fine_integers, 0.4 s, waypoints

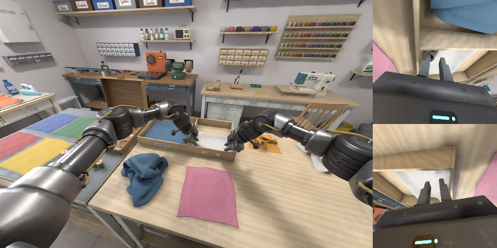R 693 -88 929, 28 37 -88, -95 0 -30, 22. L 695 91 930, 27 -38 -89, 95 -1 30, 22. Base. Camera 137 20 1450, 80 19 -57, 23 -97 0
69278,-8819,92943,-19338,18215,746,2207,69467,9057,92982,19468,18134,-798,2216,0,0,0

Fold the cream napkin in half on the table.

68435,-8898,94755,-19173,18078,387,2507,68574,9076,94698,19356,17929,-457,2516,-1,0,-1
